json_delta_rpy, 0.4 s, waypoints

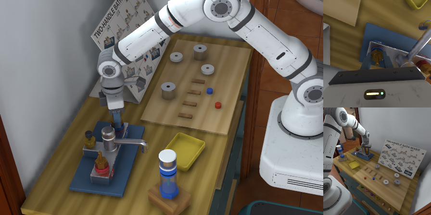R 632 157 84, 0 0 -100, -46 89 0, 32. Camera 106 1329 1230, 23 -72 -65, -96 -28 -3

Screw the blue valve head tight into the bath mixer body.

{"arm": {"position": {"x": -0.5, "y": -0.7, "z": -0.2}, "rotation": {"roll": 0.0, "pitch": 0.0, "yaw": 0.3}, "grip": 0.42}}
